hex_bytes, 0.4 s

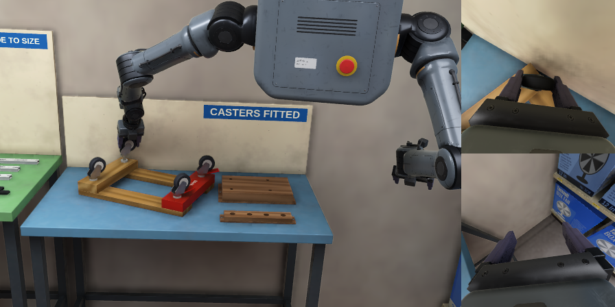R 638 602 1485, 39 65 65, 88 -4 -48, 94. L -379 633 1837, -21 83 51, 93 0 38, 59. Base. Camera 761, 2 34 94, 100 -5 0

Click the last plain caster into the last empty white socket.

80080080080080080000075A7FF8DA800800800794800800800
